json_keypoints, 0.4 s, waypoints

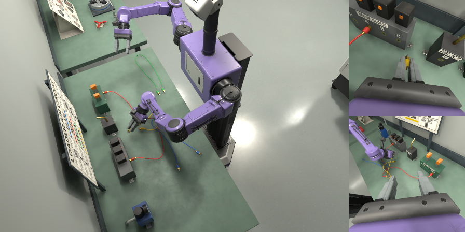R 412 -360 1169, 45 67 -59, 83 -56 -1, 56. L 542 6 932, 73 21 -65, 29 -96 1, 12. Base. Camera 545 753 2155, -18 -49 -85, -90 43 -5
{"right": {"points": [358.0, -440.5, 1240.7, 379.9, -338.8, 1169.7, 443.2, -381.4, 1169.1]}, "left": {"points": [454.4, -19.4, 1009.4, 546.8, -9.2, 931.8, 537.5, 21.8, 931.6]}, "base": [0.0, 0.0, 0.000]}

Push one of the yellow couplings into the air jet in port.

{"right": {"points": [358.0, -440.6, 1240.6, 379.9, -338.9, 1169.6, 443.1, -381.6, 1169.0]}, "left": {"points": [449.8, -84.9, 1018.3, 541.7, -89.6, 940.7, 540.4, -69.3, 940.6]}, "base": [0.1, 0.0, 0.000]}
